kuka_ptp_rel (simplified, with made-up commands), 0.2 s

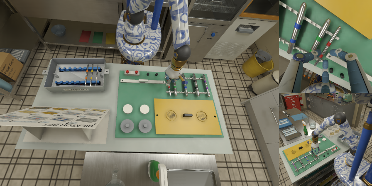R joints -38 24 -7 114 12 40 111, 409 242 66, 0 9 -100, 3 -100 -9, 28, tips 0 -22 147, 19 11 146, -19 11 147. Torso joints 582. Base. Camera 811 1 732, -42 7 -91, -2 100 8

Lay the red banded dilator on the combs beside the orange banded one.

PTP_REL {A1 0.22, A2 1.32, A3 0.29, A4 0.22, A5 0.44, A6 -1.49, A7 -0.43}
GRIP(28.1)
